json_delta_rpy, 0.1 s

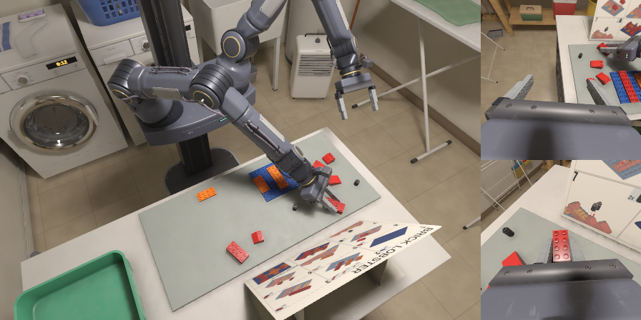R 656 211 881, 65 42 -63, 55 -84 0, 31. L 458 451 1003, 75 -14 -64, -18 -98 0, 110. Base. Camera 909 -254 1748, -52 27 -81, 49 87 -2

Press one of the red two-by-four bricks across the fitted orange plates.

{"right": {"grip": 0.00}}
